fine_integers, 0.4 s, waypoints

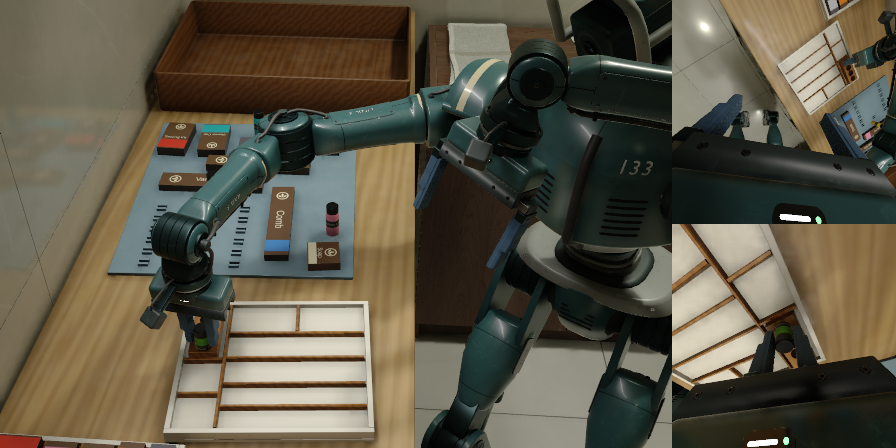R 547 -393 57, -10 -4 -99, 40 -92 0, 25. L 419 -47 349, 24 -21 -95, -18 -97 17, 110. Base. Camera 1110 297 956, -62 -48 -62, -61 80 0
54667,-39255,5689,30487,6282,-1601,2549,41938,-4735,34896,29095,-2388,3870,11000,0,0,0

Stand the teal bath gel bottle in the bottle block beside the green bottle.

54669,-39254,6188,30478,6317,-1593,3805,41952,-4732,34916,29095,-2388,3869,11000,19,12,0
